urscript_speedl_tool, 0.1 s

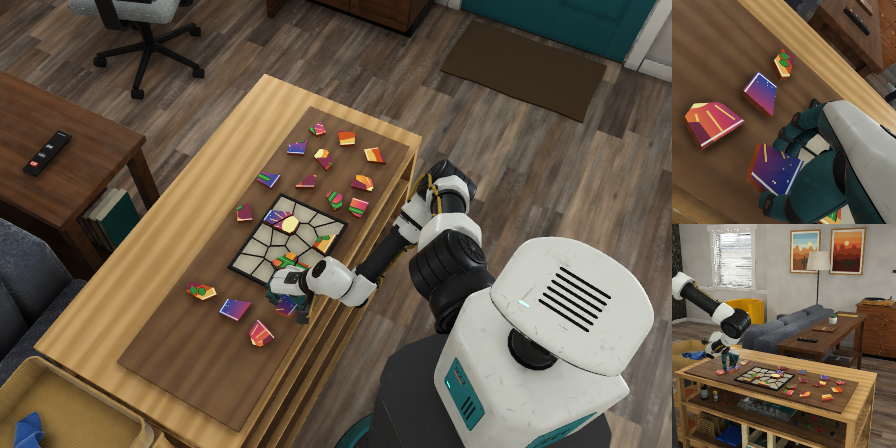R -98 1350 635, -2 100 0, -92 -2 40, 43, tips 16 15 124, 24 71 125, 6 74 126, -10 43 55, -22 42 51. Base. Camera 1428, 1 84 54, 100 -2 0

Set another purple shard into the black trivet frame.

speedl(in_tool([0.008, -0.003, -0.003, 0.00, 0.00, 0.00]), a=5)
rq_move(181)
set_thumb([0.000, 0.000, 0.000])
set_index([0.000, 0.000, 0.000])
set_middle([0.000, 0.000, 0.000])
set_ring([0.000, 0.000, 0.000])
set_little([0.000, 0.000, 0.000])
set_base([-0.010, -0.034, -0.04])
